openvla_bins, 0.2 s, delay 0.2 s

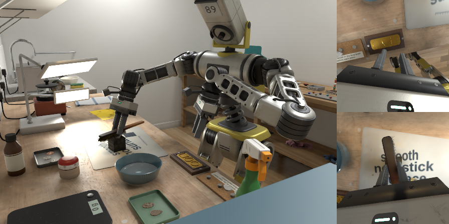R -199 72 1035, -26 97 1, -73 -20 65, 24. L 100 71 940, -29 92 25, -7 -28 96, 37. Base. Camera 1324, 0 -96 -29

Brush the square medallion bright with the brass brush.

139 122 138 128 128 128 0 128 128 128 128 128 128 85 128 128 128
